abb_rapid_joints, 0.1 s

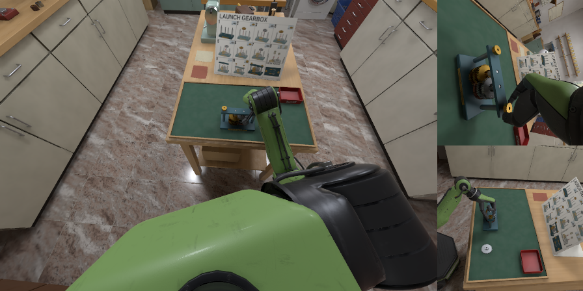R joints 10 20 125 -96 -19, 484 -303 129, 4 -51 -86, 98 20 -7, 11, tips 15 29 124, 15 66 125, 7 44 67, -10 40 59. Torso joints 685. Base. Camera 110 -18 639, 43 -13 -89, -29 -96 0
MoveAbsJ [10.0,19.5,125.4,-96.2,-19.3], vmax, fine, tool0;
g_MoveTo 11.1;
Set_thumb [15.0,29.0,124.0];
Set_index [15.1,66.2,124.7];
Set_middle [6.9,44.0,66.8];
Set_ring [-9.7,40.0,58.7];
Set_torso [684.7];
Set_base [0.0,0.0,0.0];

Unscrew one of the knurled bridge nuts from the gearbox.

MoveAbsJ [12.5,21.2,123.7,-101.5,7.2], vmax, fine, tool0;
g_MoveTo 13.2;
Set_thumb [14.7,27.5,124.0];
Set_index [15.1,68.2,124.7];
Set_middle [6.9,44.0,67.1];
Set_ring [-9.7,40.0,59.0];
